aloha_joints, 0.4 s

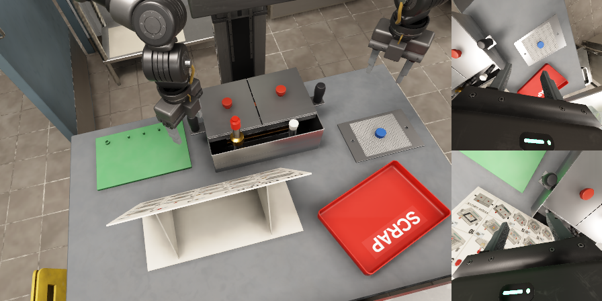R joints 123 26 -123 103 -67 25 114, 530 -229 227, 0 0 -100, -76 65 0, 77. L joints 131 30 -128 109 -65 29 122, 506 259 262, 0 0 -100, 66 75 0, 60. Torso joints 765. Base. Camera 996 -152 865, -51 0 -86, 16 98 -9
[2.294, 0.517, -2.233, 1.894, -1.133, 0.500, 2.134, 0.54, 2.146, 0.456, -2.149, 1.797, -1.166, 0.431, 1.984, 0.70, 0.765, 0.000, 0.000, 0.000]

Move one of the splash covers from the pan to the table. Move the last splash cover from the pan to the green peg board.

[2.208, 0.388, -2.142, 2.067, -1.030, 0.378, 2.173, 0.44, 2.112, 0.416, -2.107, 1.993, -1.102, 0.335, 1.932, 0.44, 0.765, 0.000, 0.000, 0.000]
